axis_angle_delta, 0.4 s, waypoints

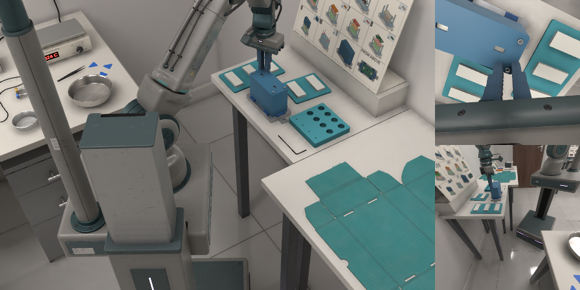R 497 -284 913, 0 -1 -100, 54 84 0, 11. Base. Camera -835 -232 1899, 71 6 -70, 2 -100 -6

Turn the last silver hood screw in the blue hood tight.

position: 0.0 0.0 0.0; rotation: 0.01 -0.01 -1.00 41.0; gripper: 0.0
base: 0.0 0.0 0.0
